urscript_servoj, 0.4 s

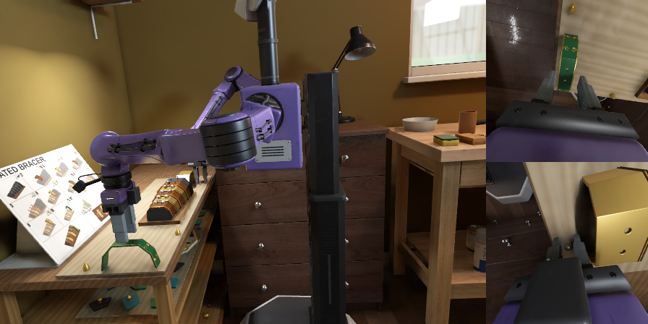R joints 133 50 18 123 -69 -54 -27, 400 -282 21, 0 0 -100, 100 8 0, 26. L joints 113 90 61 118 55 102 1, 407 402 101, 0 0 -100, 7 -100 0, 43. Torso joints 690. Base. Camera -12 1118 444, 15 -96 -24, -99 -13 -8
servoj([2.3241, 0.8741, 0.3132, 2.1479, -1.2089, -0.9500, -0.4723]) # right
rq_move(185) # right
servoj([1.9675, 1.5648, 1.0658, 2.0668, 0.9639, 1.7820, 0.0226]) # left
rq_move(138) # left
set_torso([0.690])
set_base([0.000, 0.000, 0.0000])

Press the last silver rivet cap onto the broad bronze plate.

servoj([2.3234, 0.8738, 0.3130, 2.1474, -1.2094, -0.9492, -0.4726]) # right
rq_move(231) # right
